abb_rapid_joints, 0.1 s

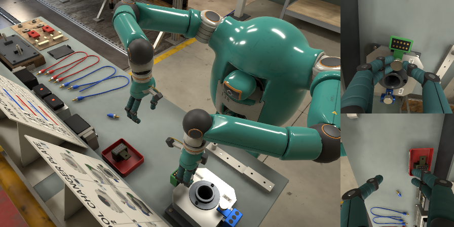R joints 102 66 -71 103 104 -94 63, 463 -190 183, -1 1 -100, 100 -5 -1, 62, tips 0 -40 145, 12 39 146, -12 39 146. L joints 99 38 -70 80 -89 94 -111, 523 54 117, 0 1 -100, -99 -11 0, 16, tips 0 18 145, 12 -15 147, -12 -15 146. Torso joints 465. Base. Camera 890 249 803, -55 -43 -72, -64 77 4
T_ROB_R: MoveAbsJ [102.3,66.4,-71.3,103.1,103.8,-93.7,63.1], vmax, fine, tool0;
T_ROB_R: g_MoveTo 62.1;
T_ROB_R: Set_thumb [0.0,-40.1,145.0];
T_ROB_R: Set_index [11.5,39.1,146.3];
T_ROB_R: Set_middle [-11.5,39.1,146.4];
T_ROB_L: MoveAbsJ [99.4,37.9,-70.2,79.9,-88.6,93.7,-111.0], vmax, fine, tool0;
T_ROB_L: g_MoveTo 15.9;
T_ROB_L: Set_thumb [0.0,17.9,145.2];
T_ROB_L: Set_index [11.5,-15.0,146.6];
T_ROB_L: Set_middle [-11.5,-15.3,146.3];
Set_torso [465.4];
Set_base [0.0,0.0,0.0];

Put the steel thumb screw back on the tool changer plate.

T_ROB_R: g_MoveTo 62.5;
T_ROB_R: Set_thumb [0.0,-41.2,145.0];
T_ROB_R: Set_index [11.5,39.4,146.3];
T_ROB_R: Set_middle [-11.5,39.4,146.4];
T_ROB_L: MoveAbsJ [99.3,37.8,-70.0,79.8,-88.7,94.0,-138.5], vmax, fine, tool0;
T_ROB_L: g_MoveTo 0.9;
T_ROB_L: Set_thumb [0.0,-5.1,134.3];
T_ROB_L: Set_index [11.5,4.7,137.8];
T_ROB_L: Set_middle [-11.5,-0.3,140.2];
Set_base [0.1,0.0,0.0];
